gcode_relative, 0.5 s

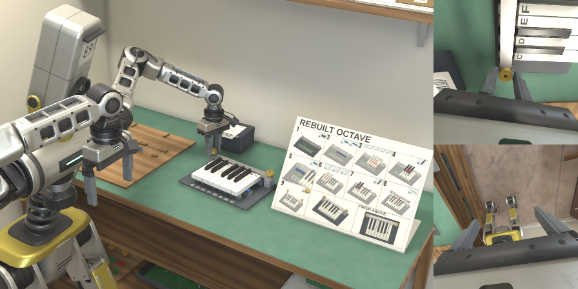R 322 -113 341, 0 0 -100, 0 -100 0, 110. L 152 616 65, 0 -1 -100, -30 -95 1, 31. Base. Camera 1093 -970 1033, -45 77 -46, 86 51 2

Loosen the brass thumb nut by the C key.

T2 G91 G1 X0.1 Y0.0 Z0.0 A-0.1 B-0.1 C-62.1 S30.7
